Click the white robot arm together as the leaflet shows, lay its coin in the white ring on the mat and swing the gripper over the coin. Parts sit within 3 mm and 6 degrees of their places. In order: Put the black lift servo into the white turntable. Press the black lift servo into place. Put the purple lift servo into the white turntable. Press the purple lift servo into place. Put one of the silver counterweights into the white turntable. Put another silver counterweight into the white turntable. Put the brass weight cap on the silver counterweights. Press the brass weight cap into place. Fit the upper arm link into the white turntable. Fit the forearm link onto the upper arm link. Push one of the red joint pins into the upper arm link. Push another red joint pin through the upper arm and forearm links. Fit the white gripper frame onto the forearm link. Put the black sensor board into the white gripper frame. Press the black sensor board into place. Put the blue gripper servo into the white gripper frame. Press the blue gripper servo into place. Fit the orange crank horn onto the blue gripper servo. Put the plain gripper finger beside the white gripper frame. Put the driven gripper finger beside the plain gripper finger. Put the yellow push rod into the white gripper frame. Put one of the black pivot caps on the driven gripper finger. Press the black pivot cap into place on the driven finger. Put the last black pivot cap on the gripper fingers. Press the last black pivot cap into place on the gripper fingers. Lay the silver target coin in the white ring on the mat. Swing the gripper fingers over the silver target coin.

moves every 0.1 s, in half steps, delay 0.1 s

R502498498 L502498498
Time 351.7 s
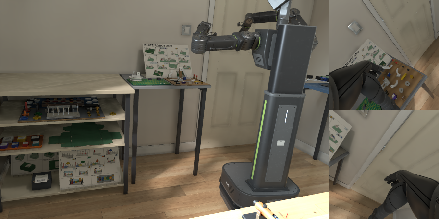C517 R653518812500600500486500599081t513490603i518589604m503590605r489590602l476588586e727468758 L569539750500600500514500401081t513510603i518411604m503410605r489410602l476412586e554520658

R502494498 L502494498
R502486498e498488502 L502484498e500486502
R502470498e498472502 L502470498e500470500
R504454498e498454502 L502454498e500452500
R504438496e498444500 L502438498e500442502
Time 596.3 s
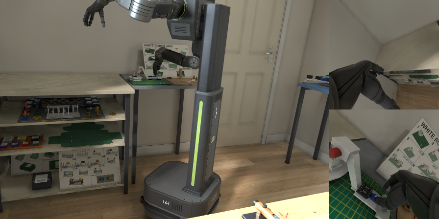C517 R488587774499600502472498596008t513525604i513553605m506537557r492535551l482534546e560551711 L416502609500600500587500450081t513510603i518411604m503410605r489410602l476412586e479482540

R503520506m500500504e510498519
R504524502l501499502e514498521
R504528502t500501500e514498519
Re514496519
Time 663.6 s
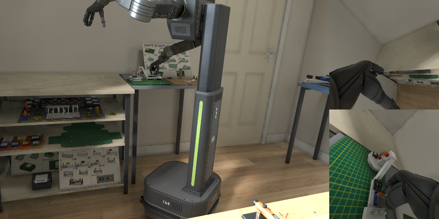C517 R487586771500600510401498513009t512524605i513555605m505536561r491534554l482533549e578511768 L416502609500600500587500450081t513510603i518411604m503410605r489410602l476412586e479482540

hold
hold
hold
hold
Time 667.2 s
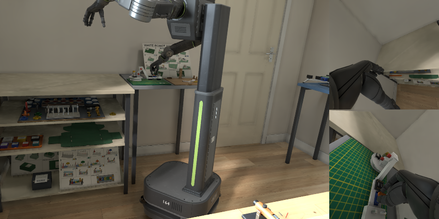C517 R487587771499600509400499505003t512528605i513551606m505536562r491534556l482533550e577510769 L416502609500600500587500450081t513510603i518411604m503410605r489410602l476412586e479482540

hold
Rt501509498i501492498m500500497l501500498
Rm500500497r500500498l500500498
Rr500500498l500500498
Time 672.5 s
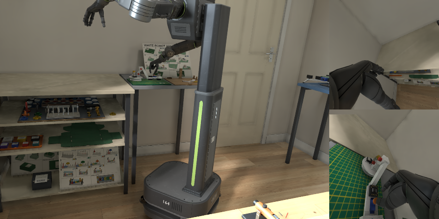C517 R484583772487599504402486517009t512524605i513555606m506537562r492534555l482533550e580511767 L416502609500600500587500450081t513510603i518411604m503410605r489410602l476412586e479482540

R500508500
R502510498
R504514498
R506518499
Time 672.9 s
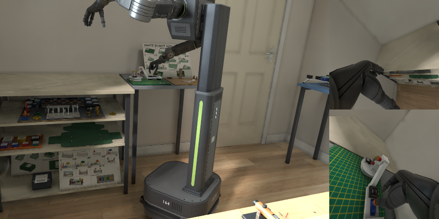C517 R483585772484599503403484518009t512524605i513555606m506537562r492534555l482533550e580513766 L416502609500600500587500450081t513510603i518411604m503410605r489410602l476412586e479482540

R506524499t501500500
R506524501t501499500
hold
R502522502t502496501
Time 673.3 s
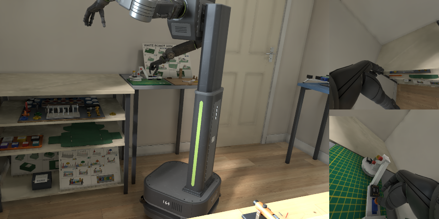C517 R484585771484599503403484518006t512527603i513555606m506537562r492534555l482533550e580513766 L416502608500600500587500450081t513510603i518411604m503410605r489410602l476412586e479482540

Rt502494502
Rt502493503
Rt502492503
Rt502491503
Rt502490503
Rt502489503
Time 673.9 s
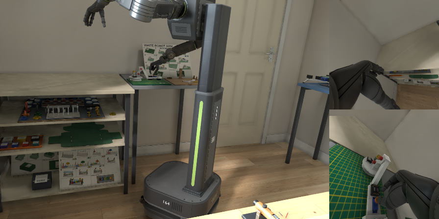C517 R484585771484599503403484517005t512528603i513555606m506537562r492534555l482533550e580513766 L416502608500600500587500450081t513510603i518411604m503410605r489410602l476412586e479482540

Rt502489503
Rt502488503
R502522502t503488503
R504522502t503487503
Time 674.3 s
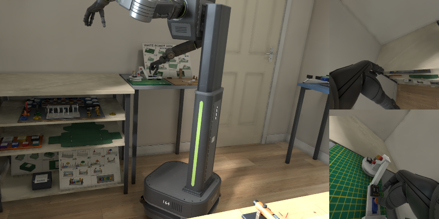C517 R484585771484599503403484517006t512527604i513555606m506537562r492534555l482533550e580513766 L416502608500600500587500450081t513510603i518411604m503410605r489410602l476412586e479482540

Rt503486503
R504524500
Rt503485503
Rt503484502
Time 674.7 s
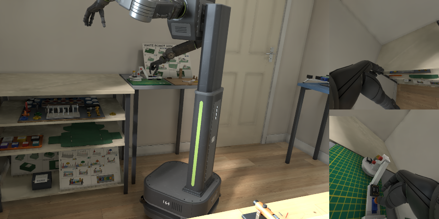C517 R484585772484599503403484517006t512527604i513555606m506537562r492534555l482533550e580513766 L416502608500600500587500450081t513510603i518411604m503410605r489410602l476412586e479482540

Rt503483502
hold
Rt503482502
Rt503482502
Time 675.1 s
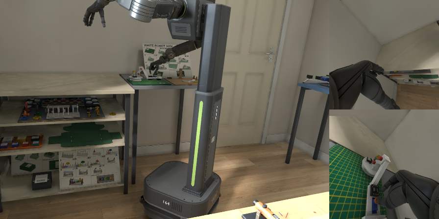C517 R484585772484599503403484517006t512527604i513555606m506537562r492534555l482533550e580513766 L416502608500600500587500450081t513510603i518411604m503410605r489410602l476412586e479482540

Rt503481502
hold
Rt504480503
R504524502
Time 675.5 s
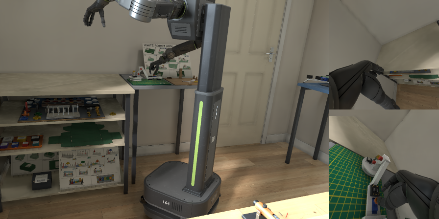C517 R484585772484599503403484517007t512526603i513555606m506537562r492534555l482533550e580513766 L416502608500600500587500450081t513510603i518411604m503410605r489410602l476412586e479482540

Rt504480503
Rt504479503
Rt504479502
R506526503
hold
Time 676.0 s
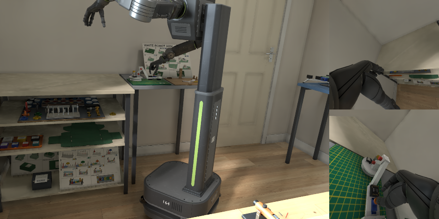C517 R484585772484599503403484517007t513526604i513555606m506537562r492534555l482533550e580513766 L416502608500600500587500450081t513510603i518411604m503410605r489410602l476412586e479482540

hold
Rt503479502
hold
hold
Rt502479502
R504526502
Rt502478502
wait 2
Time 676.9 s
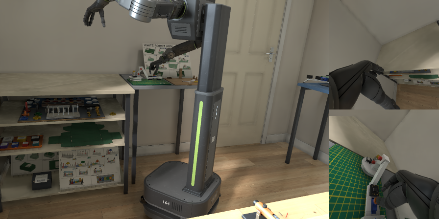C517 R484585772484599503403484517008t514525604i513555606m506537562r492534555l482533550e580513766 L416502608500600500587500450081t513510603i518411604m503410605r489410602l476412586e479482540

Rt501479502
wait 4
R506528505
Rt500478502
hold
hold
Rt499478501
hold
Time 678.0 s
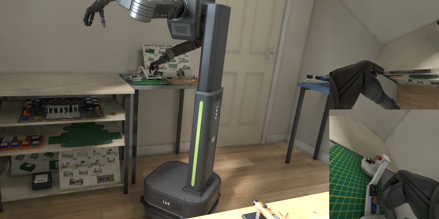C517 R484585772484599503403484517008t514525604i513555606m506537562r492534555l482533550e580512766 L416502608500600500587500450081t513510603i518411604m503410605r489410602l476412586e479482540

hold
Rt498478502
hold
Rt498479503
Rt498479503
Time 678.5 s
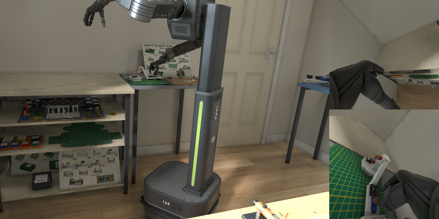C517 R484585772484599503403484517008t514525603i513555606m506537562r492534555l482533550e580513766 L416502608500600500587500450081t513510603i518411604m503410605r489410602l476412586e479482540

R504524502t497479503
R502514502
R500504500
R498500500
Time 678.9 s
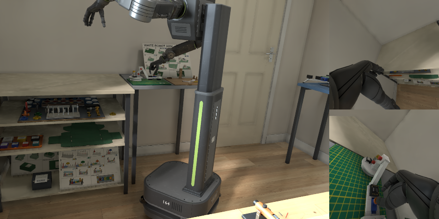C517 R484585772484599503403484517008t513525604i513555606m506537562r492534555l482533550e580513766 L416502608500600500587500450081t513510603i518411604m503410605r489410602l476412586e479482540

R500496500
R502492498t498484501
R502482498500500500500t500501500
R507484495505500492500t501514499
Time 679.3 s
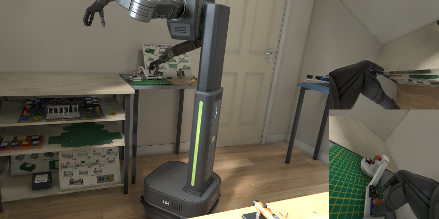C517 R483584772485599503403484518028t511506606i513555606m506537562r492534555l482533550e580513766 L416502609500600500587500450081t513510603i518411604m503410605r489410602l476412586e479482540

R513492493508500483500t502517499
R517502494510500477500t501513498
R519506494510500475500
R515504495508500481500
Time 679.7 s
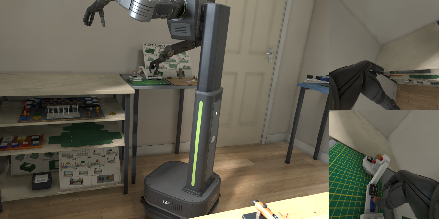C517 R485583771493600506402492517011t513522605i513555606m506537562r492534555l482533550e580511767 L416502609500600500587500450081t513510603i518411604m503410605r489410602l476412586e479482540

hold
hold
hold
hold
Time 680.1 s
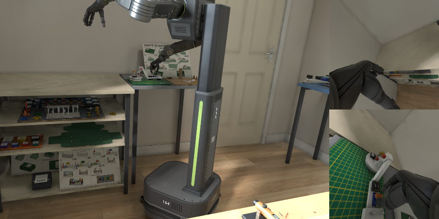C517 R487584771500600509402498517009t513524604i513555606m506537562r492534555l482533550e579511767 L416502609500600500587500450081t513510603i518411604m503410605r489410602l476412586e479482540

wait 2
R502500502490500501500t500503500i501494500
R502498504482500502500
R501498506t500503500i501494499
R502498504490500503500t500504500
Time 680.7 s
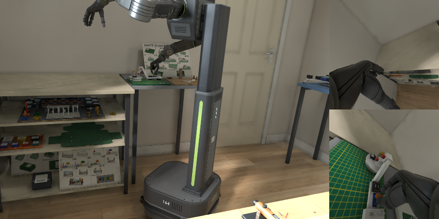C517 R487584771499600504401499517004t513526604i514550606m506537562r492534555l482533550e579511768 L416502609500600500587500450081t513510603i518411604m503410605r489410602l476412586e479482540

R502502502t500504500i500498500
R502508500t500501500i499500500
R502512500t501510496i502489496m500500499r500500499l500500499
R502512500t500501500i500499500m499500500r500500501l500500501
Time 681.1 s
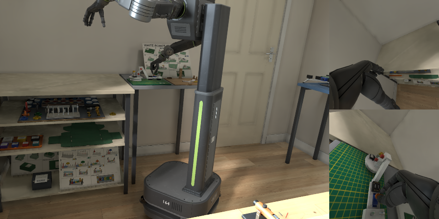C517 R487584771498600501401498517000t513530604i513548605m506537562r492534555l482533550e579510768 L416502609500600500587500450081t513510603i518411604m503410605r489410602l476412586e479482540

Rt500508497i501492497m500500499r500500499l501500500
R502504498500502500500t501509497i501492497m500500497r500500497l501500498
R502502498500506500500t502519492i503482491r500500497
R502502498500510500500t501511496i502490495m500500497
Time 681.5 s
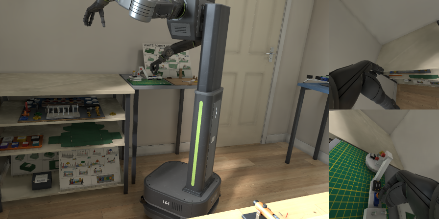C517 R487586771498600501402498518000t513534603i514542604m505537560r492534553l483533549e578511768 L416502609500600500587500450081t513510603i518411604m503410605r489410602l476412586e479482540

R502504498500510500500t502513495i502487494m500500497r500500498l500500498
R502508498t502511496i501489495r500500498
R502512498t502508497i501493497m500500497r500500498l500500498
R502516500t501503499i500498499r500500498l500500498
